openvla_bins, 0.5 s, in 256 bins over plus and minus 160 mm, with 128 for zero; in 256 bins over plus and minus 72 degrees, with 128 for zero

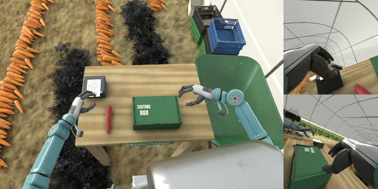R 211 25 873, -60 43 67, -65 -75 -11, 42, tips 15 18 124, 21 75 125, 4 75 125. L -247 28 908, 57 -25 78, 0 95 30, 34, tips 15 -22 124, 21 -71 125, 4 -72 125. Base. Camera 929, 4 -50 -86

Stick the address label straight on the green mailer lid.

128 128 128 128 128 128 110 128 128 128 128 128 128 128 128 128 94 122 147 141 130 129 90 128 128 128 128 128 128 128 128 128 128 128 128
